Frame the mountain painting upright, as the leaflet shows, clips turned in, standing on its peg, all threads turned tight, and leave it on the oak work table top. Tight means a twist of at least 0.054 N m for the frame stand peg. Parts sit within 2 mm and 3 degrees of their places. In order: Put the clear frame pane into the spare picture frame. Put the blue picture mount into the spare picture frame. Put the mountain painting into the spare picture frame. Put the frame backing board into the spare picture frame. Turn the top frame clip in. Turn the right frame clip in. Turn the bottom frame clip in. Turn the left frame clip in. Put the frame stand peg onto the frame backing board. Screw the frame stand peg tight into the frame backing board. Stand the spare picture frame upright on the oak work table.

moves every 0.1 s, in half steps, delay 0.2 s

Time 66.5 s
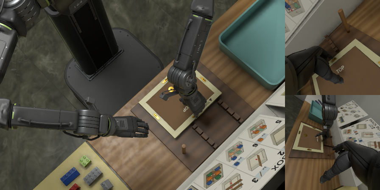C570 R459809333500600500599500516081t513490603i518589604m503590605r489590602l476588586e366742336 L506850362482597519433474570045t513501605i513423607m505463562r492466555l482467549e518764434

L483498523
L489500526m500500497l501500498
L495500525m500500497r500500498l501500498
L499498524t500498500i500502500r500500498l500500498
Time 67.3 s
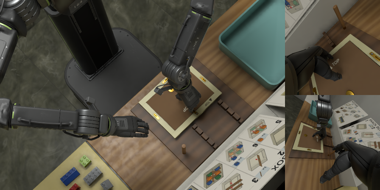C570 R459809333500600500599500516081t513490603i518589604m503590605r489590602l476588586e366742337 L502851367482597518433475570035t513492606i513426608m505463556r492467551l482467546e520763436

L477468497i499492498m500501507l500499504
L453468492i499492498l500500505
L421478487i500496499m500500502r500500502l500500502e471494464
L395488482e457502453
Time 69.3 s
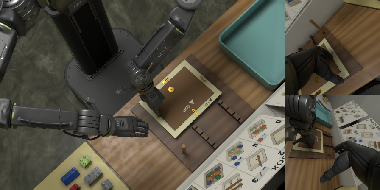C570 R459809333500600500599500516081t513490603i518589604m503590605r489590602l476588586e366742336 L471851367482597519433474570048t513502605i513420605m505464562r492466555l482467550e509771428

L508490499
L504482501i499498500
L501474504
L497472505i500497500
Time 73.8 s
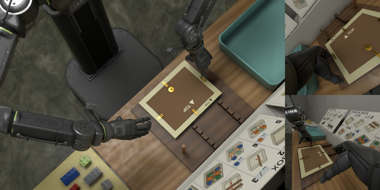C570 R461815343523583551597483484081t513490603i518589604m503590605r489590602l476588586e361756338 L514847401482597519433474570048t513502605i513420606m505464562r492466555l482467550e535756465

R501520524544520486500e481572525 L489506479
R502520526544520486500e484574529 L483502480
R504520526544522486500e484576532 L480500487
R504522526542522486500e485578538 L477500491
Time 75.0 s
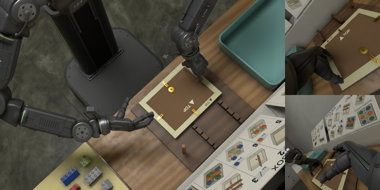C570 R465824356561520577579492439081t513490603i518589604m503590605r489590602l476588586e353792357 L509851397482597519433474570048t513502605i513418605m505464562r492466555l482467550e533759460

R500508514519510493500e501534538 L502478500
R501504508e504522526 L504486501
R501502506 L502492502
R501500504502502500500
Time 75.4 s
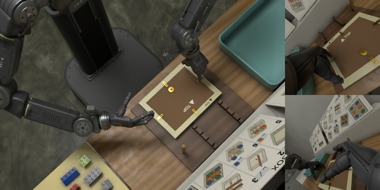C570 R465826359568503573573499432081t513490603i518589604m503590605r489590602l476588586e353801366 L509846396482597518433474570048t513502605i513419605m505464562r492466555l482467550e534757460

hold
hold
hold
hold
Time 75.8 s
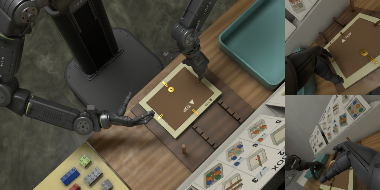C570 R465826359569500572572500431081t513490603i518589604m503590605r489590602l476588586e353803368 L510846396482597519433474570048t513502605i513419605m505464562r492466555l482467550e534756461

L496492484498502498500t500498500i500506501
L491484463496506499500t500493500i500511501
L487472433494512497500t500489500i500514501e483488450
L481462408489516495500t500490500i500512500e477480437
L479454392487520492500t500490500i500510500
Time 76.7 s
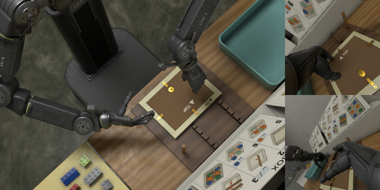C570 R465826359569500572572500431081t513490603i518589604m503590605r489590602l476588586e353803368 L506838377488598514441482579024t513488605i513438606m505464562r492466555l482467550e529753448

L481466379485522494500t500497500i499501500m500499500r500501500l501500500e447502427
L483476377487522494500t500496500i500502500e439504428
L485482375487522492500t500492499i500505499m500500499r500500499l500500499
L485488377489522491500t499500500i500499500m500500501r500499500l500500501
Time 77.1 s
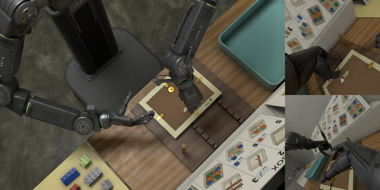C570 R465826359569500572572500431081t513490603i518589604m503590605r489590602l476588586e353803368 L503831357493599508451489586017t513484604i513444605m505464562r492466555l482467550e522752437

L488492385489520493500t500499500
L491496406491516493500t500502501m500500501r500500501l500500501e424552448
L492498430491512495500e439552466
L496500458e454542476
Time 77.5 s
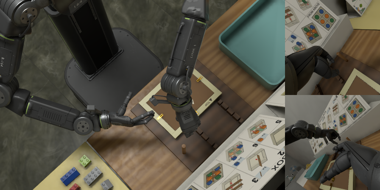C570 R465826359569500572572500431081t513490603i518589604m503590605r489590602l476588586e353803368 L501829336498600504462495592014t512480604i513443605m505463562r492466555l482467550e510755424

L499502476496504499500e468530486
R500498502
hold
hold
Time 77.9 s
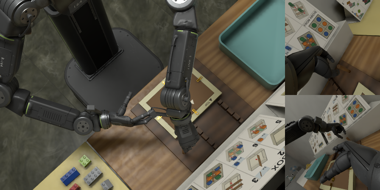C570 R465826359569500572572500431081t513490603i518589604m503590605r489590602l476588586e353803368 L500829326499600501467499594016t512481605i513442605m505463562r492466556l482467550e501762419

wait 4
L501496504
hold
hold
hold
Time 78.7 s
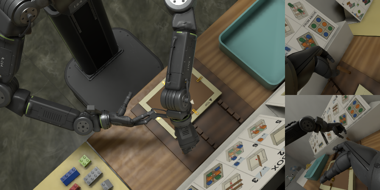C570 R465826359569500572572500431081t513490603i518589604m503590605r489590602l476588586e353803368 L500829325500600500468500595016t512481605i513442605m505463562r492466556l482467550e501763419

L501514504t500497500i500502500
L503530504t500494499i500503500l500500499e484534502
L503540504t501489498i501507499m500500498r500500498l500500498e478544501
L501540504t500498500i500501500m499500500r499500500l501500500e476544501
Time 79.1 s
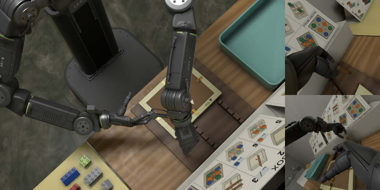C570 R465826359569500572572500431081t513490603i518589604m503590605r489590602l476588586e353803368 L500830325500600500467500595014t512480605i513442605m505463562r492466556l482467550e500763419

L501532504498502498500t500502500m500500501r500500501e480536501
L501522504m500500501r500500501l500500501e484528500
L501512504
hold
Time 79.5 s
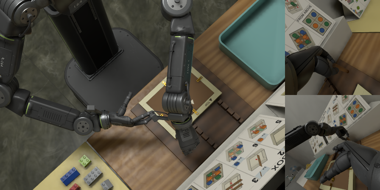C570 R465826359569500572572500431081t513490603i518589604m503590605r489590602l476588586e353803368 L501837325500600500468500595009t513476604i513445605m505464562r491466556l483467550e497770419

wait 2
Lt500498500i499502500
Lt500495500i500504500
hold
Li500505500
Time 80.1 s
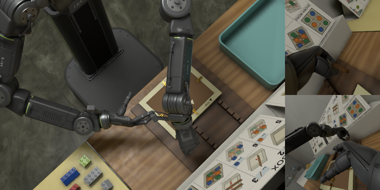C570 R465826359569500572572500431081t513490603i518589604m503590605r489590602l476588586e353803368 L501838325500600500468500595011t512477604i513444605m505464562r492466556l482467550e496772420

Lt500497500i500504500
Lt500497500i500505500
Lt500498499i500503499
Lt501493498i501507498m500500498r500500498l500500498
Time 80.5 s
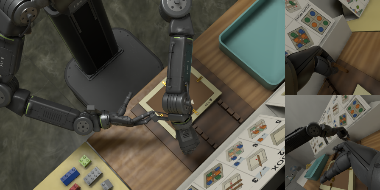C570 R465826359569500572572500431081t513490603i518589604m503590605r489590602l476588586e353803368 L501838325500600500468500595005t513473604i513449606m505464562r492466556l482467550e496772420

Lm500500497l501500498
Lt501492498i501507498r500500497
Lm500500497l501499498
Lm500500497r500500498
Lr500500498l500500498
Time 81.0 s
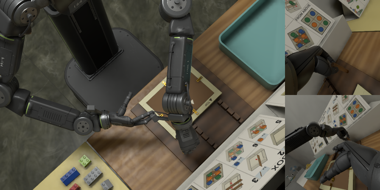C570 R465826359569500572572500431081t513490603i518589604m503590605r489590602l476588586e353803368 L501838325500600500468500595003t513473604i513450605m505463560r492466553l482467548e497772420

hold
Lm500500497r500500498l500500498
L501492504
L501482506
L501470504m500499499r500499499l500499499
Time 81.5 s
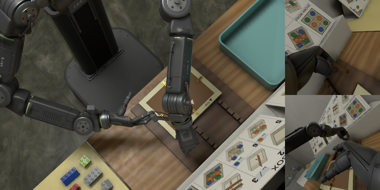C570 R465826359569500572572500431081t513490603i518589604m503590605r489590602l476588586e353803368 L501838325500600500468500595003t513472604i513450605m505463556r492466551l482467546e497772420

L499458504
L497446508500498500500
L498430514500496500500
L495432537500490500500r500499499
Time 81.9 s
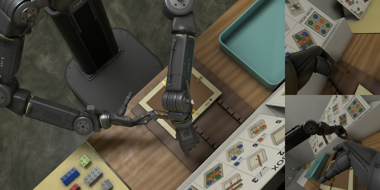C570 R465826359569500572572500431081t513490603i518589604m503590605r489590602l476588586e353803368 L501833325500600499468501595004t513472604i513450605m505462554r492466549l482466544e499770420

L488450572500480502500
L482472605500470502500e581478561
L479488626500464502500
L477498637502462502500
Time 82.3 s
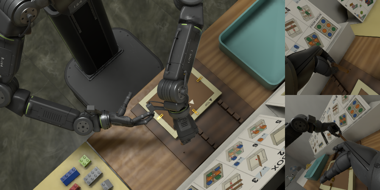C570 R465826359569500572572500431081t513490603i518589604m503590605r489590602l476588586e353803368 L499824332501600499461501592004t513472604i513450605m505462554r492465549l482466544e508765425

L475502641502460502500e552492557
L475504641502460502500e545470548
L475504641502458500500e537448535
L477506639502460500500e527436522
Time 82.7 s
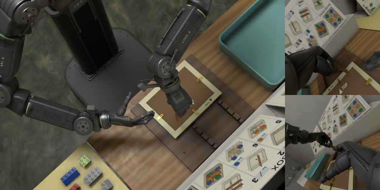C570 R465826359569500572572500431081t513490603i518589604m503590605r489590602l476588586e353803368 L496823354500600499442501582004t513472604i513450605m505462554r492465549l482466544e520764436

L478508632504462501500e515428508
L483516607504468501500e501424490
L490526572504478501500e489444479
L496530541504488499500e485464476
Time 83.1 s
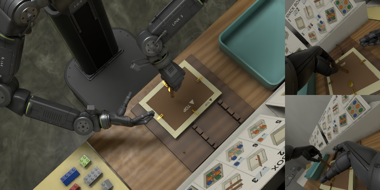C570 R465826359569500572572500431081t513490603i518589604m503590605r489590602l476588586e353803368 L492824375500600498426501567004t513472604i513450605m505462554r492465549l482466544e525755441

L499528518e487480482
L499518508e488490484
hold
L501502504
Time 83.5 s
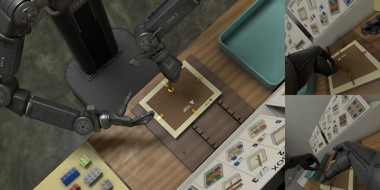C570 R465826359569500572572500431081t513490603i518589604m503590605r489590602l476588586e353803368 L491829382500600499421500561004t513472604i513450605m505462554r492465549l482466544e524747438

hold
hold
Rt504502501i500502499
Rt528520501i501511495m500507499r500503499
Rt548546491i503519490m500517496r499510496l498503498
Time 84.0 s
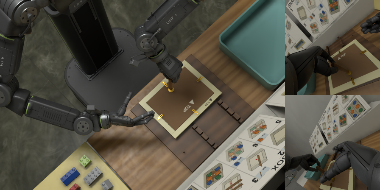C570 R465826359569500572572500431081t513490603i518589604m503590605r489590602l476588586e353803368 L491829382500600500421500561004t513472604i513450605m505462554r492465549l482466544e523746437

Rt546568474i504528480m500532486r497520490l495506496
Rt515576461m500530483r497523486l492511491
Rt489559466m500517490r497516489l492513488
Ri501506494m500507493r498513489l495508491
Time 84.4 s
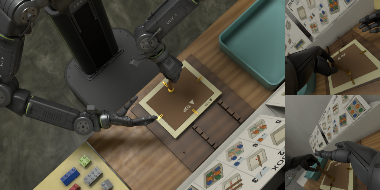C570 R465826359569500572572500431059t565540590i521610592m503614598r488604596l473591584e353803368 L491829382500600500421500561004t513472604i513450605m505462554r492465549l482466544e523746437

Rt490511493i501504495m500504496r499508493
Rt493504499l499502497
Ri501503497 L500502502
Rr500501498 L503504504e495494495
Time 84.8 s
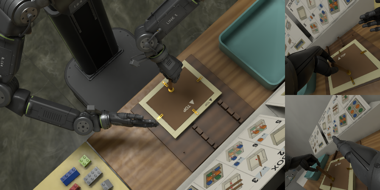C570 R465826359569500572572500431024t550585563i522618585m503627587r485621583l468600576e353803368 L491829382500600500421500561004t513472604i513450605m505462554r492465549l482466544e523746437

L503506504e493486491
Ri500502497 L503506504e493484491
Ri500502497r500501499 L503506504e490488489
Rr500502498 L500506502
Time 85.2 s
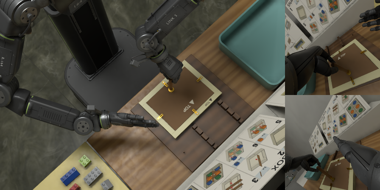C570 R465826359569500572572500431024t547587563i523619583m503628586r485621583l467600575e353803368 L491830382500600500421500561004t513472604i513450605m505462554r492465549l482466544e522746437

Ri500502497 L498506502500500498500
Ri500503497r500502498l500501499 L494506503499500494500
L493506505499500492500
Rl500500499 L491506505497500490500
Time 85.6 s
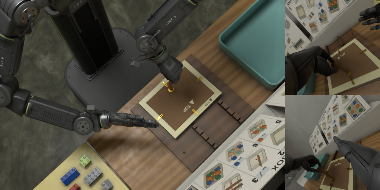C570 R465826359569500572572500431024t547587563i522619583m503628586r485622582l467600575e353803368 L491831382501600500421501561004t513472604i513450605m505462554r492465549l482466544e521744435

L492504503497500492500
hold
Ri500499501l499503497
hold
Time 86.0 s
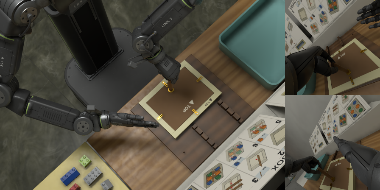C570 R465826359569500572572500431025t547587563i522622580m503628586r485622581l468599576e353803368 L490832383506600499421505561003t512472604i513450606m505462554r492465549l482466544e519746433

hold
Rl500500499 L498500502500524500500
Rl500500499 L501500504500552500500
Rl500501498 L501500504500582500500e542484555
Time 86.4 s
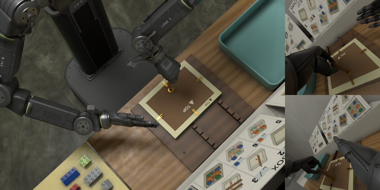C570 R465826359569500572572500431025t547587563i522621581m503628586r485622581l467602573e353803368 L490832383506600499422506562003t512472604i513450606m505462554r492465549l482466544e519746433

L501500504500600500500e558506583
L501500504500608500500e564524600
L503500504498610500500e557530605
L503500504498604500500e542514583
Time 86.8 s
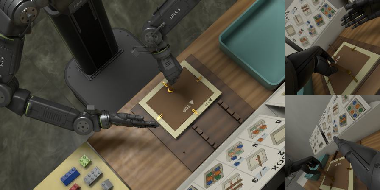C570 R465826359569500572572500431025t547587563i522621581m503628586r485622581l467603572e353803368 L490832382505600497457505590003t512472604i513450606m505462554r492465549l482466544e525744440

L503500504496590501500
L502498502498560500500
hold
hold
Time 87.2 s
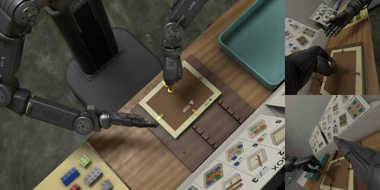C570 R465826359569500572572500431025t547587563i522621581m503628586r485622581l467603572e353803368 L490833383503600494512505599003t513472604i513450606m505462554r492465549l482466544e532746454

hold
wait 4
L500502500
hold
hold
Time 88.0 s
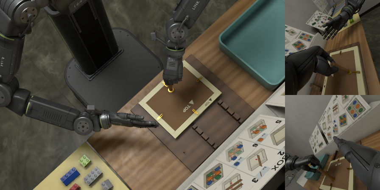C570 R465826359569500572572500431025t547587563i522621581m503628586r485622581l467603572e353803368 L490833382502600494520505598003t514472604i513450606m505462554r492465549l482466544e532744454

Lt499494498i502508497
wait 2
L498500502
L498500502500504500500t500497499i500504499
L498498502500508500500t501500500i499500500
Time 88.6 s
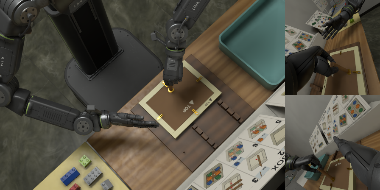C570 R465826359569500572572500431025t547587563i522621581m503628586r485622581l467603572e353803368 L490833382502600494520505598004t513472604i514450605m505462554r492465549l482466544e532744454

L500498502500512500500t501501500i500499500
L500496502500514500500t500502500i500498500
L500494502500512500500t500502500i500498500
L498492502500510500500t500503500i500497500
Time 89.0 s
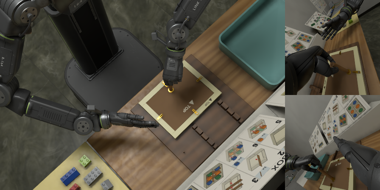C570 R465826359569500572572500431025t547587563i522621581m503628586r485622581l467603572e353803368 L490833382502600494524505597005t513473604i513449605m505462554r492465549l482466544e532744454

L498482502500504500500t500508500i500491500m500500502r500501502l500500501
L498466502498494500500t499513500i499486500m500501505r500502503l500500503
L508454511498486500500t499515500i499484500m500501505r500501505l500501503
L522452525500484500500m500500505l500500503
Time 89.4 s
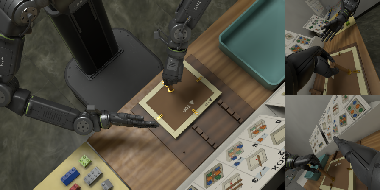C570 R465826359569500572572500431025t547587563i522621581m503628586r485622581l467603572e353803368 L490831382502600494529505595011t513477604i514445605m505462555r492465549l482466544e532741453

L541468547500484500500m500500504r500500503e519482562
L556492569502488500500l500500501e529510595
L550526586505484495500r500500502l501501502e531558607
L527562593509476491500
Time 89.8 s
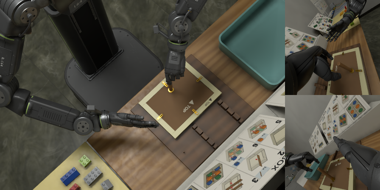C570 R465826359569500572572500431025t547587563i522621581m503628586r485622581l467603572e353803368 L493824385502600494522506597032t512491604i513430605m505463561r492466554l482466548e533736459

L501588593512466486500
L486600589514462484500
L481592577512464484500e491604523
L483576563510470486500e488588518
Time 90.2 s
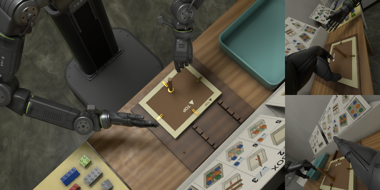C570 R466826359569500572572500431025t547587563i522621581m503628586r485622581l467603572e353803368 L499832400506600498509501600033t512492604i513429605m505463562r492466556l482467550e538749474

L486554546507478491500
L492536531505486495500
L497520519
L497510508502496498500
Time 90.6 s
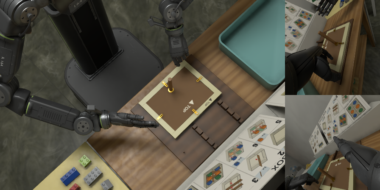C570 R465826359569500572572500431025t547587563i522621581m503628586r485622581l467603572e353802368 L497846411514599507491495599033t512492604i513429605m505463562r492466556l482467550e536764478

L499502504
hold
hold
hold
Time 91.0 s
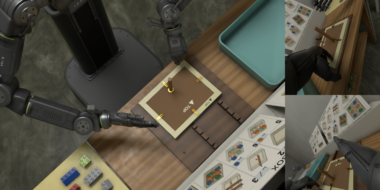C570 R465826359569500572572500431025t547587563i522621581m503628586r485622581l467603572e353803368 L496849414515599509487493599033t512492604i513429605m505463562r492466556l482467550e535766478

Lt513493501i500491499m500500504r500500501
Lt536474495i503476495m498491527r499500514l500502504
Lt546454481i505463487m497455543r496478540l497495524
Lt533440466i507465483m498418525r492435539l490467537
Lt502442462i507475483m500417497r494417515l480437522
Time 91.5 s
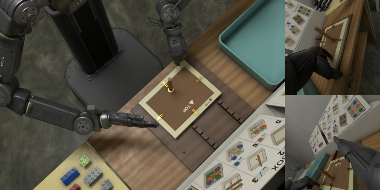C570 R465826359569500572572500431025t547587563i522621581m503628586r485622581l467603572e353803368 L496849414515599509487493599031t526486605i513420604m505463570r492467559l482467551e535766478

Lt488461473i505486488r497435491l484438502
Lt487481487i503492492l495461488
Lt494493495m500495495r501491493
R501500504 L498502502t496498499m500498498r500494494l502494494
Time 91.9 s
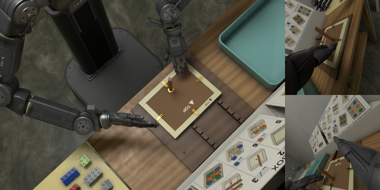C570 R465826359569500572572500431025t547587563i522621581m503628586r485622581l467603572e353803368 L496849414515599509487493599027t555420567i521384586m503377591r485390592l465414584e535766478

R512502514 L498514502t497499500l501495495
R526506527e521526517 L498530502500502500500
R549512546e539544533 L500542502l500498498
R567518563500498500500e555556547 L500546502
